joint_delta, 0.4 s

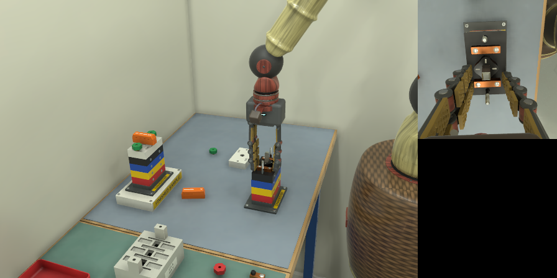R joints -3 -6 38 115 1 33 98, 425 27 131, 0 0 -100, -100 8 0, 44. Torso joints 273. Camera 244 1006 705, 29 -84 -45, -95 -30 -5

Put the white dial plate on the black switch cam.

R500492492502499514501505
